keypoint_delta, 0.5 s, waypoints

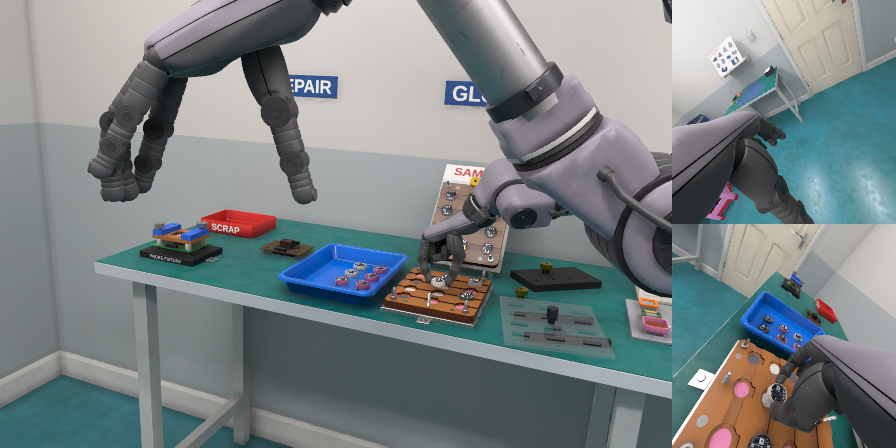R 211 366 1031, 0 100 0, -81 0 58, 12, tips 15 27 124, 22 64 125, 5 45 62, -12 42 56, -28 39 52. L -78 74 383, 0 100 0, 100 0 -7, 96, tips 15 12 123, 26 -105 124, 5 -106 125, -16 -106 122, -40 -102 103. Base. Camera 421, 1 25 97, 100 -4 0

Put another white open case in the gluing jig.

R501511501489500506509500492t502510498i499490497m500500500r500500500l500501499 L500500500499500500499499500 B500500500
